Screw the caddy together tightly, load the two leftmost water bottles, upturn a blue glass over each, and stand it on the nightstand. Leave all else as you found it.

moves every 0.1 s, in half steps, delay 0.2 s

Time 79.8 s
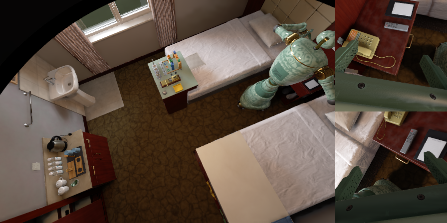C571 R942908482508567573587532462110e887878391 L903909608553568450418526449110e801868633

hold
Re505486494
Re513466486
R500498500e518450482
Re517450484 L498498499
Re517454488
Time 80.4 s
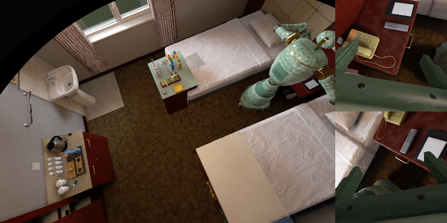C571 R942908483507568573587532462110e889872389 L903910608553569450418526449110e802868633

R497498501e515458492
R499498502e514462494
R499490511504498495500e510478498 L499502497510510494500
R500480522511494492500 L500506496521520488500
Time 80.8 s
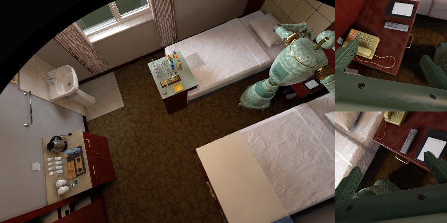C571 R942908483508567573587532462110e892863387 L902909608553569450418526449110e801868633

R500466536520492487500 L499508493534534481500
R502454546526492484500 L500510491543544476500
R501446552529494481500 L501510489549552473500
R501438556530494479500 L501510489552558472500
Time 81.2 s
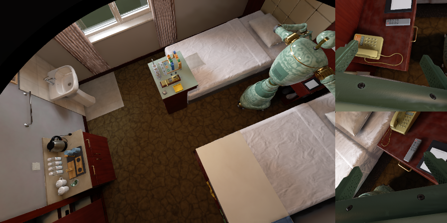C571 R942902489509557581591528470110e893864388 L902911607551573454414545476110e802870633

R500432554533496478500 L501510489554562471500
R500430551535498479500 L502508492554562471500
R502428546534500481500 L504506493554562471500
R503424544534502481500 L504506495553562473500
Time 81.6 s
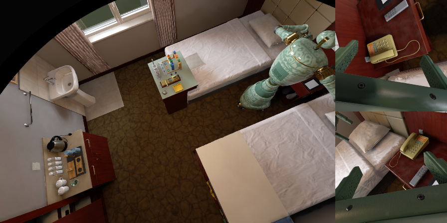C571 R942889501513536592596520479110e893870391 L903913605548579461427560533110e805872632

R503422539536506482500 L504504495555562474500
R504422533536508482500 L504502495554564475500
R507424528533510483500 L505500494554564475500
R508424524532512485500 L507500495553564477500
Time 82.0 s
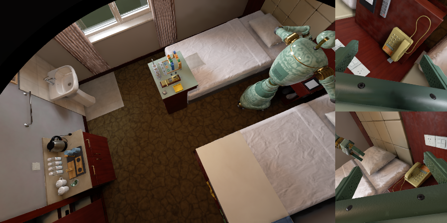C571 R943873509519510598597512480110e893878396 L904914604548583471464548580110e806873631

R511428519530514488500 L508498497555564478500
R514434513528516489500 L510494498554564480500
R513438511527518491500 L511492496556564481500
R511442510524516492500e541438489 L511492496556564481500
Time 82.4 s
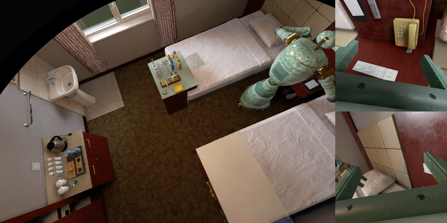C571 R946858513528487595596508473110e894884401 L906914603550585481513514598110e808874630

R513448504521518494500e551406478 L511490496558564482500
R520456496517524497500e539426488 L512486497557564483500
R524466492515526501500e525464503 L512486495558562486500
R524472492513526500500 L513484495558562486500
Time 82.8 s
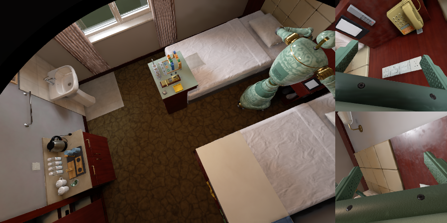C571 R949848514540472587592509461110e902870399 L908912603554584491555472579110e810875630

R521478493508526502500 L513482495560562487500
R521484493505526503500 L513478495562562488500
R520490490502526505500 L512478493562560488500
R520496490499526506500 L515474492563558489500
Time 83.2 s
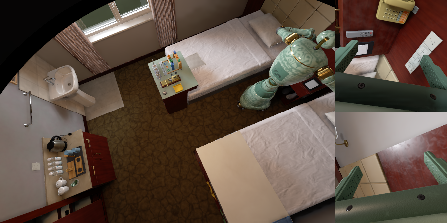C571 R954843513556467576583513445110e905868402 L911909602560580501576442529110e813874630

R520502490496526507500 L515474492565558490500
R518508491494526508500 L515472492565558490500
R514514489489526508500 L513470491564556491500
R512518488487526509500 L512466488566554492500
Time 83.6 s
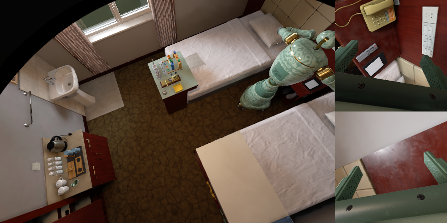C571 R958843511570471565570516431110e908868405 L915903600568573509571437468110e815873630

R511522487482524509500 L513466486569552491500
R506526487480522510500 L513464486571550492500
R503526488478522509500 L512464486568546493500
R501524489479520507500 L509466487563542493500
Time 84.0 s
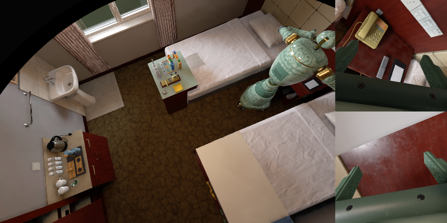C571 R961848508582483554556510418110e910868408 L917896598576563515546463419110e817870631

R500522491481514506500 L506470487552534494500
R497518492484510506500 L504476491540524495500
L503486495523514498500
R499502497497502501500
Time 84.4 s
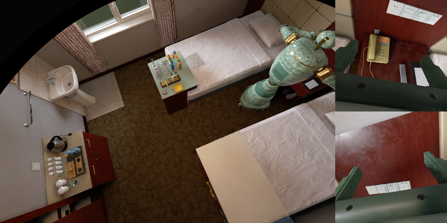C571 R961853506588494546546501411110e911869410 L919890595582554518523497403110e819868632

hold
hold
hold
B499500505
B496501515
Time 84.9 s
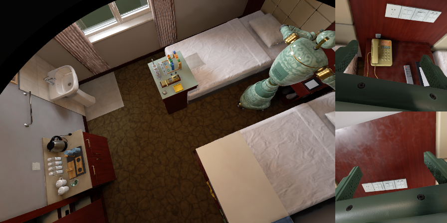C571 R961853506589495546546500411110e911869410 L919890595583553518521500402110e819868632

B493503527
B490504538
B487504549
B484504558
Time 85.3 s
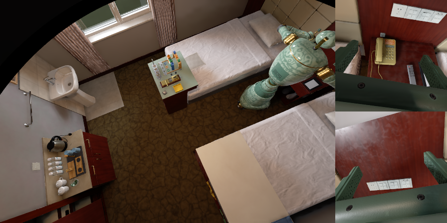C571 R957853516585495552552500414110e914869417 L910890602581553523527500404110e807868632

B482505567
B480506574
B479506579
B479506581
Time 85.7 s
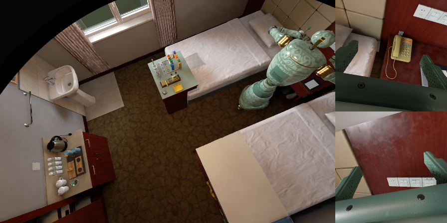C571 R944853541574495567567500426110e920869436 L882890617576553538545500411110e775868627

B478506583
B478506581
B479506578
B480506576
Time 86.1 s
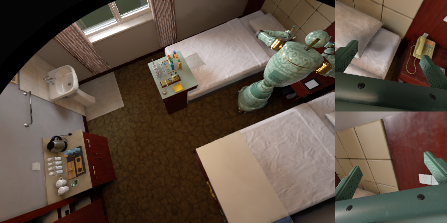C571 R922853569557495582582500443110e923869461 L843890628565553555564500423110e737868613

B482505568
B484505561
B486504552
B489504542
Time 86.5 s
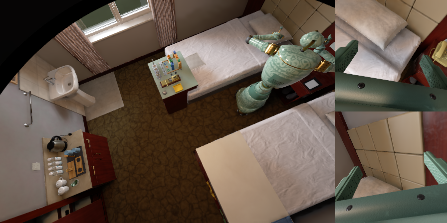C571 R897853588539495592592500461110e921869483 L809890630553553567578500438110e708868594

B492503531
B495502520
B497501509
B499502508
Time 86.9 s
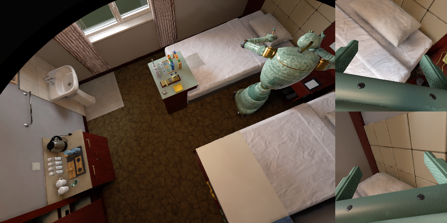C571 R884853595530495595595500470110e918869493 L792890628546553571584500446110e695868583

B498504516
B497507529
B495510540
B493513550
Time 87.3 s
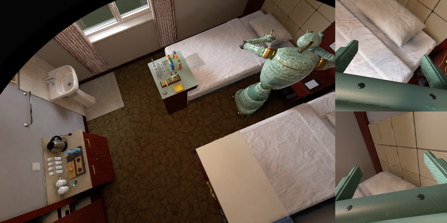C571 R878853600525495597597500475110e916869499 L784890628542553573587500450110e689868578

B492515560
B491517569
B490518575
B489520579
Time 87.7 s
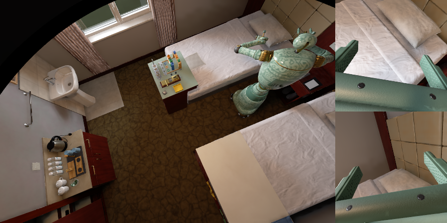C571 R851853612509495599600500491110e905869519 L754890625530553579594500465110e669868560

B489520580
B489520582
B489520582
B489519578
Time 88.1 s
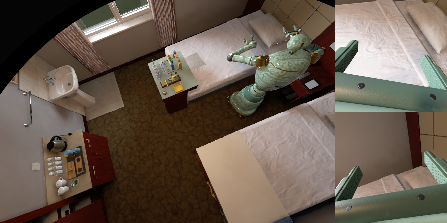C571 R811853622486495599599500514110e885869544 L713890612510553584599500488110e646868529

B490518574
B491516566
B492515559
B493513550
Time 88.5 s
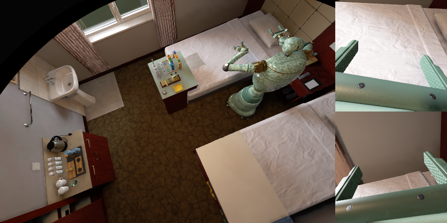C571 R773853623465495594594500535110e862869562 L680890592492553584600500509110e631868497

B495510540
B497507529
B498504517
B500502508
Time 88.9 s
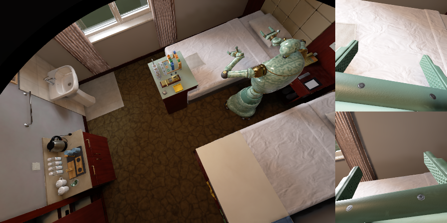C571 R751853619454495589589500546110e847869571 L662890578482553583598500521110e626868477

B501503509
B502505519
B503508531
B504512543
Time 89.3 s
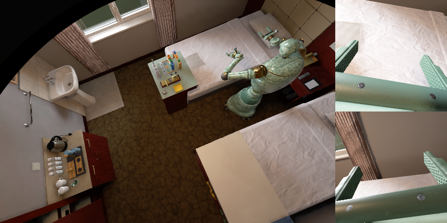C571 R745853619451495587587500549110e843869573 L658890574479553582597500525110e625868472

B504515553
B505517562
B506518569
B506520576
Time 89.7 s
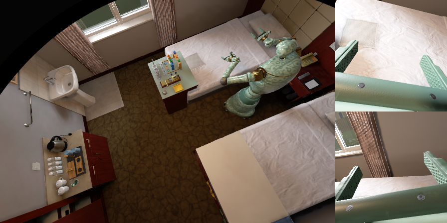C571 R718853615439495579579500562110e821869584 L638890557467553578592500539110e621868452

B506521579
B506522581
B506522581
B506522580
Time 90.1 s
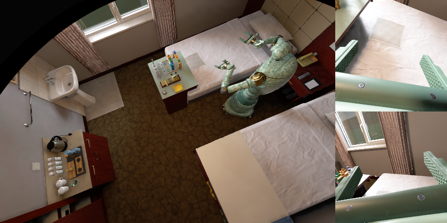C571 R678853601422495563563500578110e786869594 L613890527451553569581500558110e620868420

B506521577
B506520572
B505517564
B505515555
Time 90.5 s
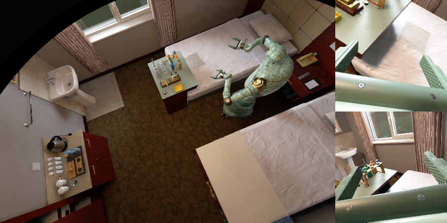C571 R643853578410495544544500590110e750869595 L596890492437553556566500575110e627868389

B504512546
B503509534
B502506523
B501503511
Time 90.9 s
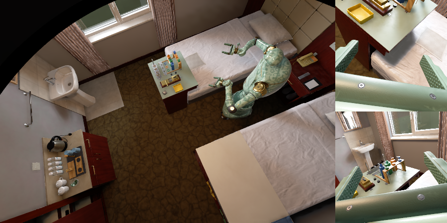C571 R624853560405495531531500595110e727869592 L590890468429553547555500583110e634868371

B501501507
B504502513
B507503525
B510505537
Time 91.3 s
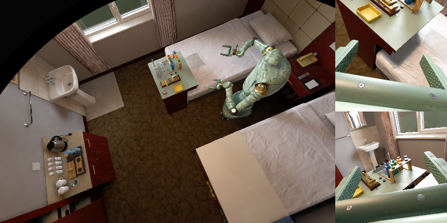C571 R620853557404495528528500596110e722869591 L589889463428553544552500585110e636868367

B512506548
B515508558
B517509566
B518510573
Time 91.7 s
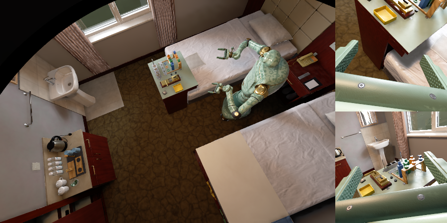C571 R603853541401495515515500599110e699869589 L584890444423553534541500591110e644868355

B519510578
B520511581
B521511582
B521511580
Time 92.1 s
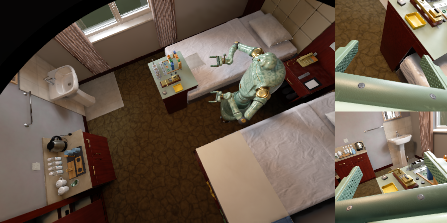C571 R580853509400495493493500600110e663869577 L582890411417553517520500598110e660868337

B520510578
B519510574
B517509570
B515508561
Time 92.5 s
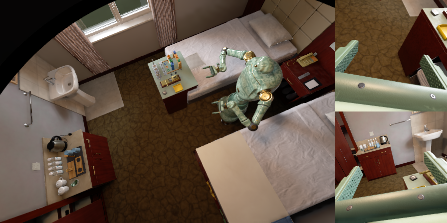C571 R563853472404495471471500596110e629869558 L588890377415553497497500600110e680868323

B513507552
B511506542
B508504531
B505502520
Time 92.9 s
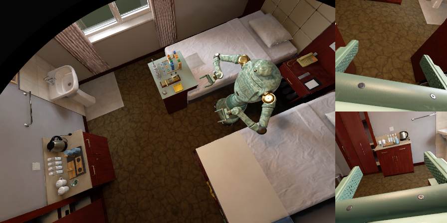C571 R557853445410495456456500590110e609869540 L596890355417553484482500598110e696868316

hold
hold
B500500500
hold
